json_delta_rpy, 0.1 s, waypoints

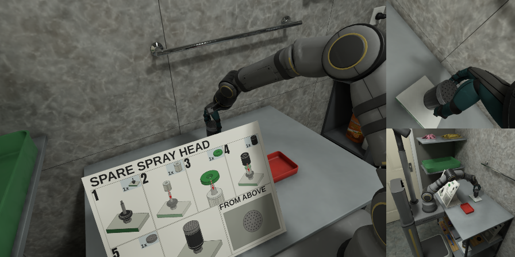R 629 41 124, -2 0 -100, 100 8 -2, 63, tips 13 1 105, 18 77 106, 3 77 106. Base. Camera 9 337 575, 79 -28 -55, -39 -91 -10

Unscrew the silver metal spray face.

{"arm": {"position": {"x": 1.1, "y": -0.9, "z": 4.6}, "rotation": {"roll": -0.4, "pitch": -1.1, "yaw": -20.7}, "thumb": {"thumb_x": 0.1, "thumb_y": 0.3, "thumb_z": 0.0}, "index": {"index_x": 0.0, "index_y": 0.1, "index_z": -0.1}, "middle": {"middle_x": 0.0, "middle_y": 0.2, "middle_z": 0.0}}, "base": {"forward": 0.4, "left": -0.6, "turn_left": 0.0}}
